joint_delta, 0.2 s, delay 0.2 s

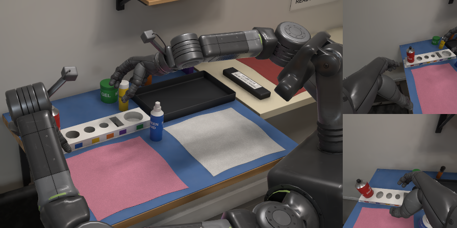R joints 123 23 -93 90 62 -67 116, 667 11 164, 28 55 -79, 89 -46 0, 66, tips 15 6 124, 24 87 126, 6 87 125, -10 40 66, -22 39 59. L joints 117 61 -75 84 103 -72 28, 602 295 191, -6 -45 -89, -99 12 0, 96, tips 15 12 123, 21 -106 124, 4 -106 125, -13 -107 122, -28 -104 102. Torso joints 125. Base. Camera -199 911 880, 52 -67 -53, -77 -64 5

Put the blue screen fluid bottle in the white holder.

R545646492660553443462501t500499500i500500500m500500500r500500500l500500499 L502500501499500498500500 T499 B500500500
